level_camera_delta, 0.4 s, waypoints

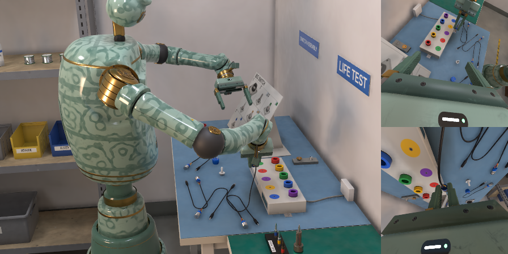R 195 784 1669, -2 86 51, -100 1 -7, 15. L 159 649 1952, 25 63 -73, -95 0 -33, 110. Base. Camera 898, -2 35 93, 100 4 0

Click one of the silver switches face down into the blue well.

R524472490463454490485 L500500500 B500500500
